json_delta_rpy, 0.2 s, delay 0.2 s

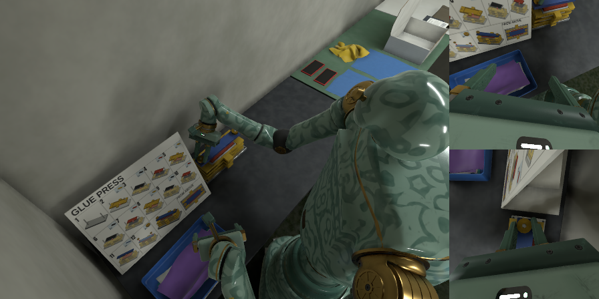R 541 -206 112, 11 49 -87, 98 -21 1, 29. L 400 109 213, 27 -57 -78, -90 -44 1, 110. Base. Camera 315 383 992, 13 -59 -80, -98 -21 0

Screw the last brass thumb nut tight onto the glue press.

{"right": {"position": {"x": -0.5, "y": 0.2, "z": 0.0}, "rotation": {"roll": 0.2, "pitch": 0.2, "yaw": -5.7}, "grip": 0.15}}
